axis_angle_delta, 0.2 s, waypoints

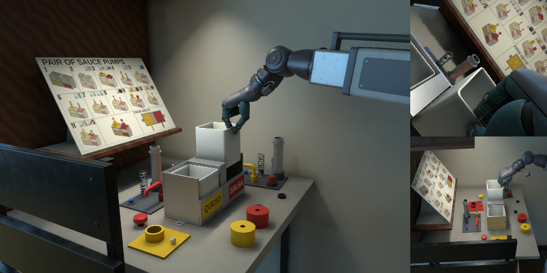R 677 -236 209, 14 -17 -97, 99 6 13, 0, tips 15 44 121, 23 56 121, 6 53 123, -8 29 64, -17 31 56. Base. Camera 385 603 388, 40 -89 -22, -91 -41 -3

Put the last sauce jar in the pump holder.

position: 0.0 0.0 -6.0; rotation: 0.15 -0.97 -0.21 0.1; gripper: 0.0; thumb: 0.6 4.5 -3.6; index: -0.3 -2.4 -1.2; middle: -0.4 -3.2 -2.4; ring: 0.0 0.0 -0.1; little: 0.1 0.0 0.1
base: -0.1 0.0 0.0
